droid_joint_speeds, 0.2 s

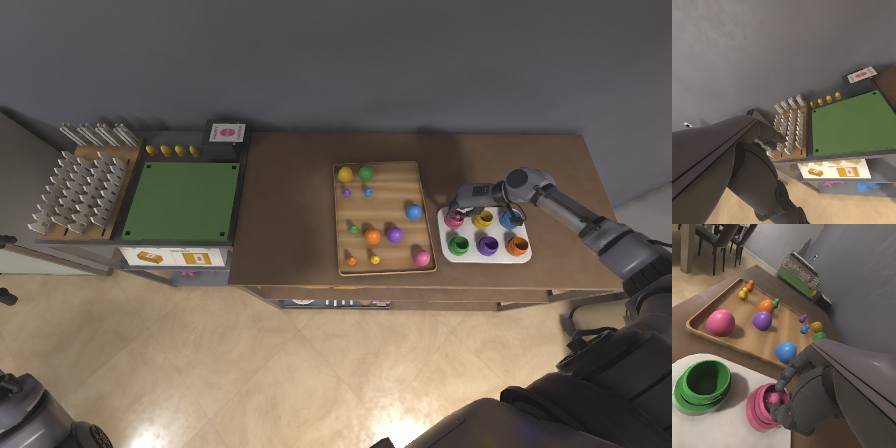R joints -18 60 85 99 -50 -70, 340 -538 58, 0 0 -100, 71 71 0, 6, tips 15 31 123, 22 61 124, 5 44 72, -11 40 64, -27 38 59. L joints 37 28 99 28 -97 4, 594 426 365, 0 0 -100, -100 0 0, 96, tips 15 12 123, 26 -105 124, 5 -106 125, -16 -106 122, -40 -102 103. Torso joints 662. Camera 210 -28 850, 33 -19 -92, -49 -87 0

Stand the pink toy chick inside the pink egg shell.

[0.00, 0.00, 0.00, 0.00, 0.00, 0.00, 0.95, 0.000, 0.000, 0.000, 0.000, 0.000, 0.000, 0.000, 0.000, -0.006, 0.000, -0.002, -0.008, 0.001, -0.003, -0.005, 0.00, 0.00, 0.00, 0.00, 0.00, 0.00, 0.00, 0.000, 0.000, 0.000, 0.000, 0.000, 0.000, 0.000, 0.000, 0.000, 0.000, 0.000, 0.000, 0.000, 0.000, 0.000, 0.000]
